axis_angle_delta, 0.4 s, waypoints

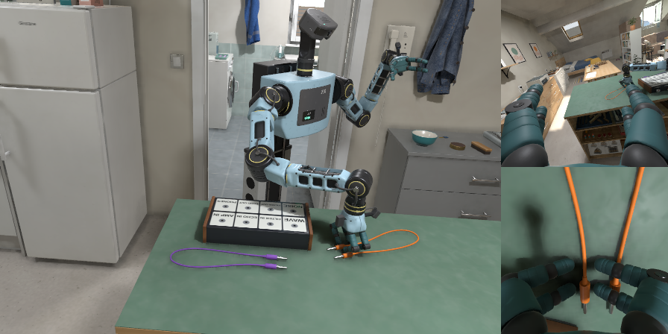R 529 -327 855, -1 0 -100, 91 -41 -1, 22, tips 19 -19 109, 19 19 109, -19 19 109, -19 -19 109. L 312 347 1291, 72 -69 -7, -68 -67 -29, 112, tips 19 66 131, 19 -66 131, -19 -66 131, -19 66 131. Base. Camera 976 -1209 1534, -64 65 -41, 70 72 5

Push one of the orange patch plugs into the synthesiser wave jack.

right position: 0.0 0.0 -0.3; rotation: -0.33 -0.94 0.06 0.2; gripper: 2.2; thumb: 0.0 0.0 0.0; index: 0.0 0.0 0.0; middle: 0.0 0.0 0.0; ring: 0.0 0.0 0.0
left position: 0.0 0.0 0.0; rotation: 0.16 -0.99 -0.01 0.1
base: 0.0 0.0 0.0
